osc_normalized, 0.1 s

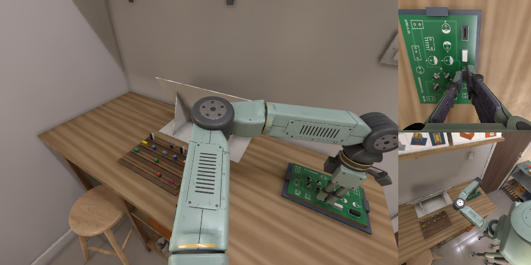R 547 -388 57, 0 -1 -100, -87 49 0, 9. Base. Camera 242 1 541, 78 1 -62, 1 -100 0

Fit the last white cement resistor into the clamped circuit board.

[-0.002, 0.004, -0.013, 0.000, 0.000, 0.000, 1.00, 0.000, 0.000, 0.000]
